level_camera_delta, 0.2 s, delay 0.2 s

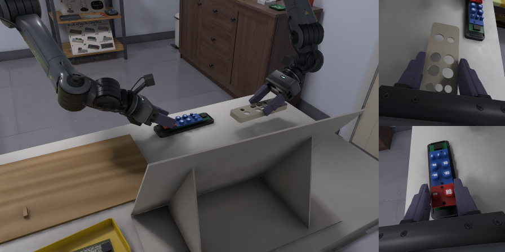R -49 513 813, 71 58 40, 49 0 -87, 41. L 236 492 871, -71 57 -40, -49 0 87, 55. Base. Camera 1316, 2 55 83, 100 -3 0

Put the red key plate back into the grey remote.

R500508500500500500496 L500500500500500500490 B500500500
